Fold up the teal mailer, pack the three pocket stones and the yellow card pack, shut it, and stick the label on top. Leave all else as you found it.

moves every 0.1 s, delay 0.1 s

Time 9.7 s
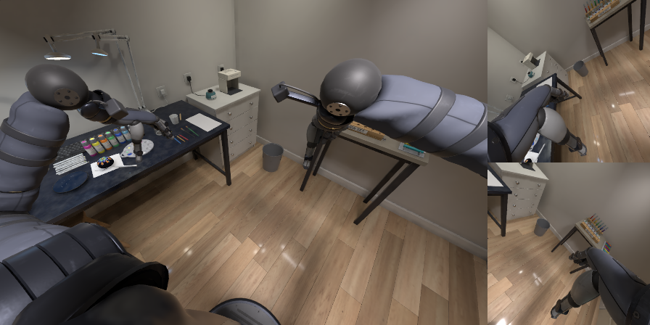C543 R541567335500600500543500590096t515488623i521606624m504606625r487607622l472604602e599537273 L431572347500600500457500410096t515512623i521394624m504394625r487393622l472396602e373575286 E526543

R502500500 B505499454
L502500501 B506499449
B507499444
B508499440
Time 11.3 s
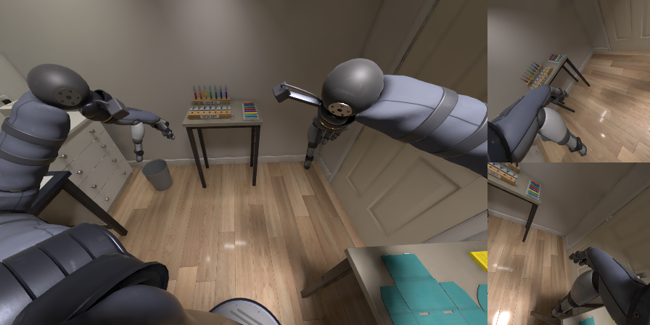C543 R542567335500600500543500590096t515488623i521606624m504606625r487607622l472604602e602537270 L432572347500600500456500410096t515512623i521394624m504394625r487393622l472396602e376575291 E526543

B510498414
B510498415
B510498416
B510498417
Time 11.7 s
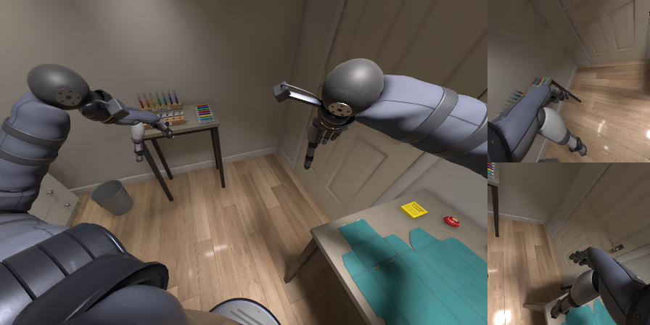C543 R542567335500600500543500590096t515488623i521606624m504606625r487607622l472604602e602537270 L432572347500600500456500410096t515512623i521394624m504394625r487393622l472396602e376575291 E526543

B510498419
B509498422
B509498426
B508498428
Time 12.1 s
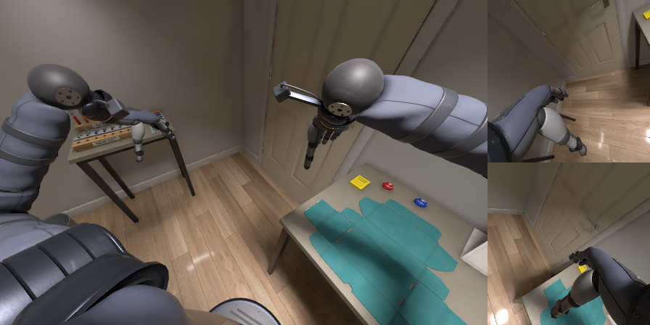C543 R542567335500600500543500590096t515488623i521606624m504606625r487607622l472604602e600537273 L432572347500600500456500410096t515512623i521394624m504394625r487393622l472396602e373575287 E526543

B508498431
B507498434
B507498439
B506498443
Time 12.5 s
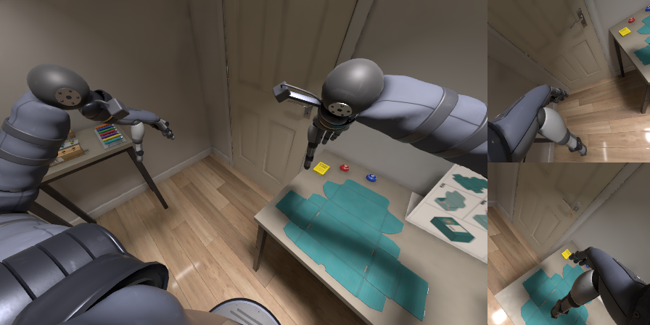C543 R542567335500600500543500590096t515488623i521606624m504606625r487607622l472604602e600537273 L432572347500600500456500410096t515512623i521394624m504394625r487393622l472396602e373575287 E526543

B506498447
R499499500 B505498452
B504498457
R499500500 L499500499 B504498462
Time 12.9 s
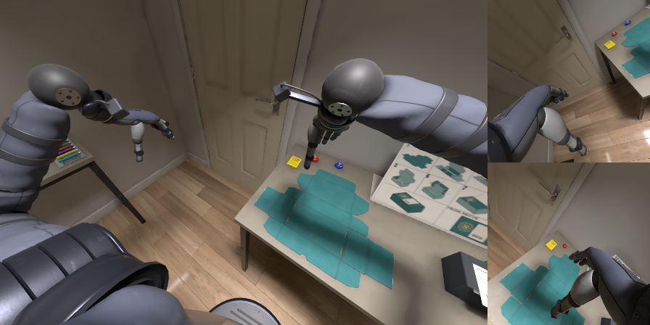C543 R542567335500600500543500590096t515488623i521606624m504606625r487607622l472604602e601537272 L432571347500600500456500410096t515512623i521394624m504394625r487393622l472396602e375575289 E526543

B503498467
B502498473
B502498479
L499499499 B501498483
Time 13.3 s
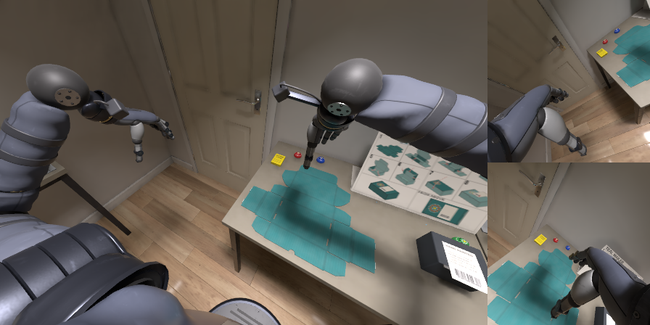C543 R542567335500600500543500590096t515488623i521606624m504606625r487607622l472604602e600537273 L431572347500600500457500410096t515512623i521394624m504394625r487393622l472396602e374575288 E526543

R499500500 L499499499 B500498491
hold
hold
hold
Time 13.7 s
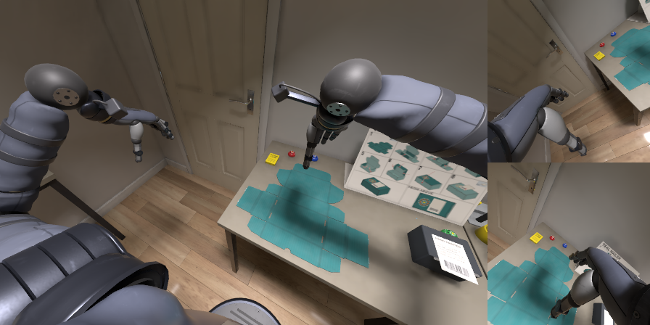C543 R541567335500600500543500590096t515488623i521606624m504606625r487607622l472604602e599537274 L431571347500600500457500410096t515512623i521394624m504394625r487393622l472396602e373575287 E526543

hold
B500500500
E488504
E462514
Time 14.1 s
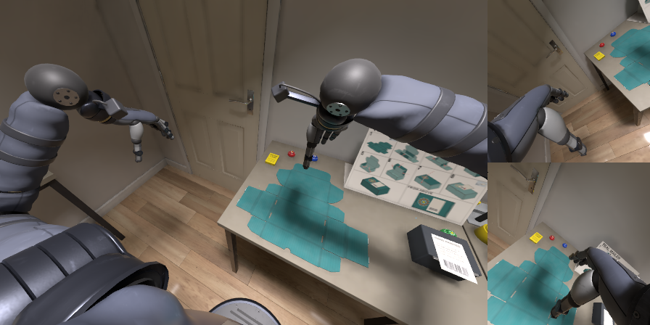C543 R541567335500600500543500590096t515488623i521606624m504606625r487607622l472604602e599537274 L431571347500600500457500410096t515512623i521394624m504394625r487393622l472396602e373575287 E526543

E431525
E412532
E413531
E436523
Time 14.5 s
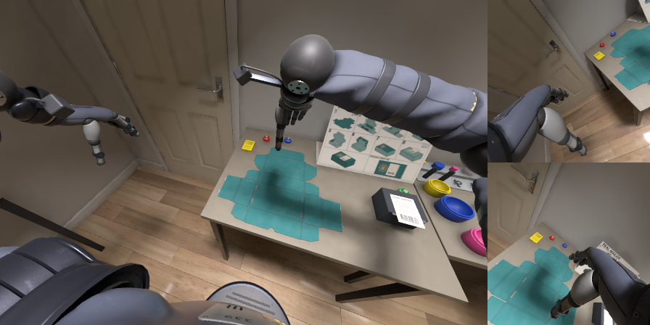C548 R517566344500600500522500598096t515488623i521606624m504606625r487607622l472604602e587535297 L407570330500600500478500402096t515512623i521394624m504394625r487393622l472396602e364574259 E513548

hold
hold
hold
hold
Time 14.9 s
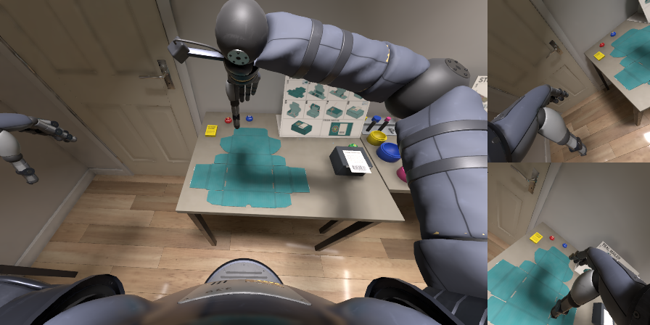C552 R492564347500600500501500600096t515488623i521606624m504606625r487607622l472604602e571534316 L388568310500600500499500400096t515512623i521394624m504394625r487393622l472396602e361572231 E501553

hold
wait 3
R499502498498499501500
R497505496496499503500
R495508493494498505500e503504500
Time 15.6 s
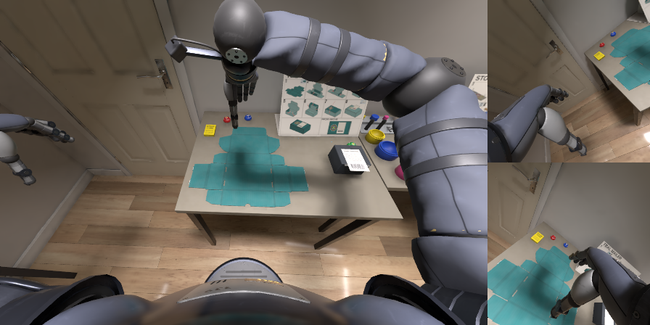C553 R491565347499600498499502600096t515488623i521606624m504606625r487607622l472604602e570534317 L387568309500600500500500400096t515512623i521394624m504394625r487393622l472396602e361572230 E500553

R493510490492498506500e504505500
R491512487490497508500e504507500
R489513483487497510500e506510500
R487513480485497512500e509509499
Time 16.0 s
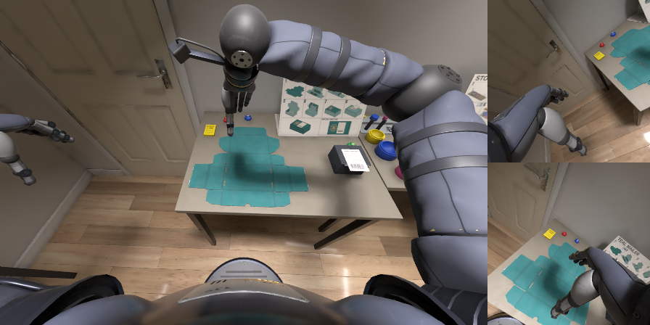C553 R487569341489598485495514599096t515488623i521606624m504606625r487607622l472604602e572537317 L387568309500600500500500400096t515512623i521394624m504394625r487393622l472396602e361572230 E500553

R486512477483497514500e509513499
R485509473480498516500e512514498
R483506471477499518500e512516498
R482501469475500520500e513516497
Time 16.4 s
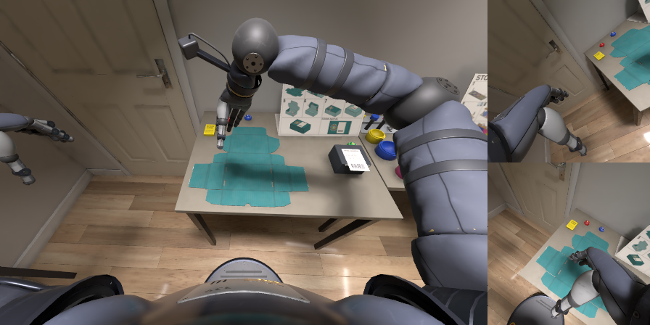C553 R480573330470586459486538591096t515488623i521606624m504606625r487607622l472604602e576541316 L387568309500600500500500400096t515512623i521394624m504394625r487393622l472396602e361572230 E500553

R482495469473501522500e513519497
R484488470471503523500e513520496
R485481473469505524500e516519494
R487475478466508524500e516520493
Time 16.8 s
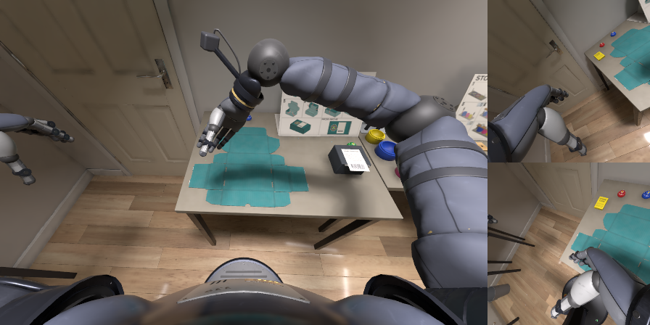C553 R471568316446550432471565570096t515488623i521606624m504606625r487607622l472604602e581548315 L387568309500600500500500400096t515512623i521394624m504394625r487393622l472396602e361571230 E500553

R490467487464510524500e516520492
R494464496462512524500e515523491
R499463508459514524500e517524489
R505463520457517523500e518524487
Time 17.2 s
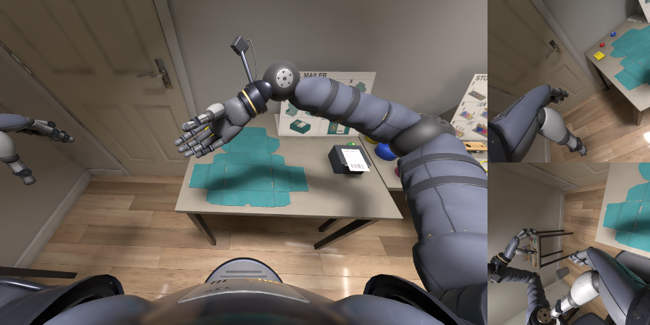C553 R467555311429497430455580541096t515488623i521606624m504606625r487607622l472604602e587558312 L387568309500600500500500400096t515512623i521394624m504394625r487393622l472396602e361572230 E500553

R510468532456519522500e517523486
R516475543454520520500e517522485
R523486553452521518500e517521484
R529500559451522516500e517519483
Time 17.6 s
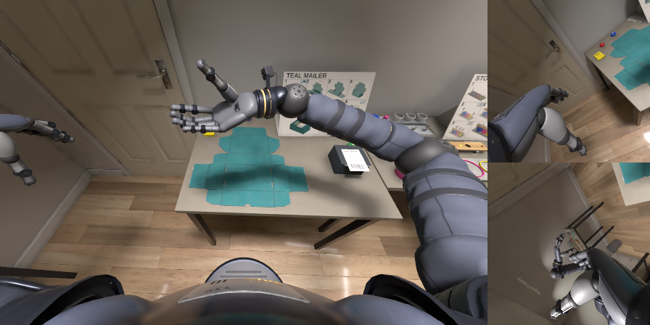C553 R471538328427434481433574499096t515488623i521606624m504606625r487607622l472604602e594567306 L387568309500600500500500400096t515512623i521394624m504394625r487393622l472396602e361572230 E500553

R534517562450523513500e517519481
R538533560450523511500e516519480
R541547555450523509500
R543559546450522507500
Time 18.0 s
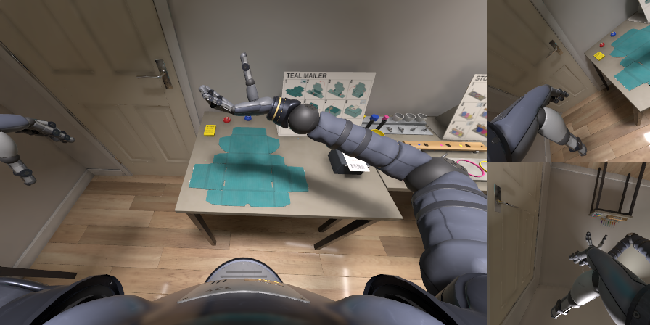C553 R487547357446436555417551478096t515488623i521606624m504606625r487607622l472604602e602575299 L387569309500600500500500400096t515512623i521394624m504394625r487393622l472396602e361572230 E500553

R545567535450521506500e515513480
R545572522451519505500e515512479
R543574509453517503500e514508480
R541571498455515502500e514505481
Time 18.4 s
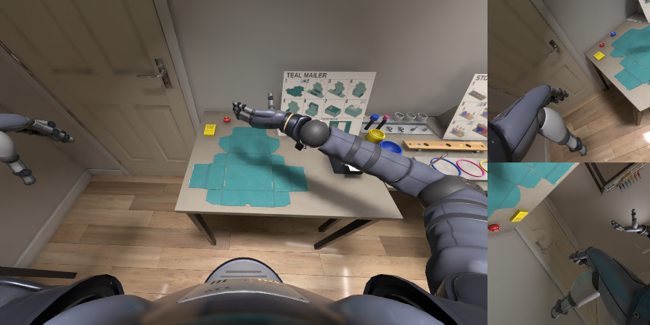C553 R507578371473490596406526476096t515488623i521606624m504606625r487607622l472604602e608580290 L387568309500600500500500400096t515512623i521394624m504394625r487393622l472396602e361572230 E500553

R539566488457514502500e513503482
R536558480460513502500e512502483
R532550474462511502500e512500484
R528542470464509503500e511499485
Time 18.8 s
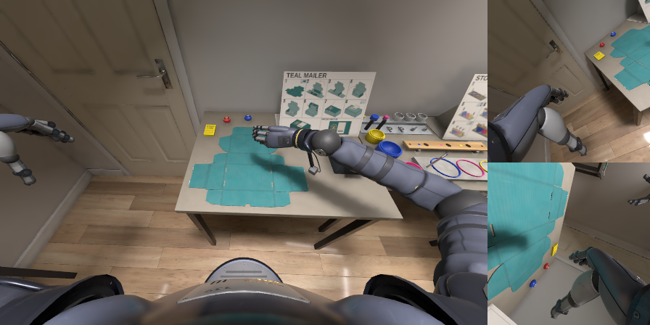C553 R522605367490542590402512483096t515488623i521606624m504606625r487607622l472604602e614582282 L387568309500600500500500400096t515512623i521394624m504394625r487393622l472396602e361572230 E500553

R525535468467508503500e510497486
R522527467469507503500e509497487
R519521466472506503500e509497487
R515515467474505504500e508496489
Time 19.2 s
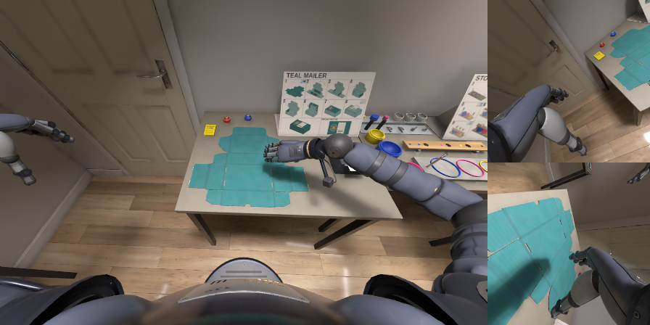C553 R535623350496583556400500493096t515488623i521606624m504606625r487607622l472604602e619581275 L387568309500600500500500400096t515512623i521394624m504394625r487393622l472396602e361572230 E500553

R513510469476504504500e507496490
R511506471479503504500
R509504473481502503500
R507501476483501503500
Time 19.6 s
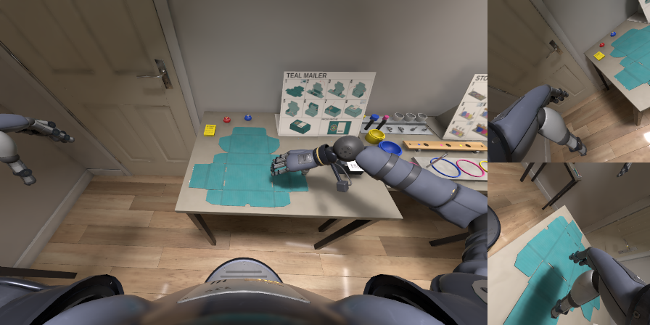C553 R540628335493596526400493499096t515488623i521606624m504606625r487607622l472604602e622579270 L387568309500600500500500400096t515512623i521394624m504394625r487393622l472396602e361572230 E500553

R506500480486501503500
R505499483488501503500
R504498486490501502500
R503498490493500501500
